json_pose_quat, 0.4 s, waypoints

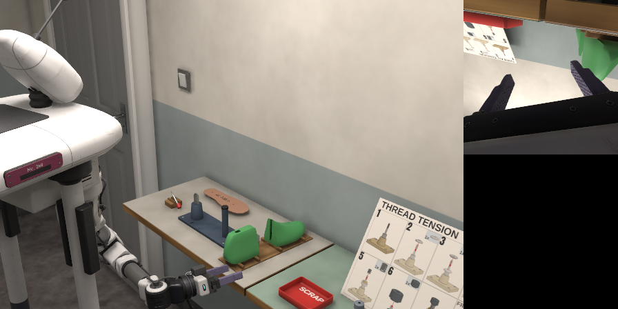R 512 -299 66, 88 -48 4, 46 82 -34, 92. Base. Camera -613 -1112 991, 75 54 -37, 58 -82 -1
{"arm": {"position": [0.512, -0.299, 0.066], "rotation": [0.658, 0.052, 0.690, -0.296], "gripper": 0.092}, "base": [0.000, 0.000, 0.000]}

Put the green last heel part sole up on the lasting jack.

{"arm": {"position": [0.589, -0.207, 0.039], "rotation": [0.687, 0.107, 0.711, -0.109]}}
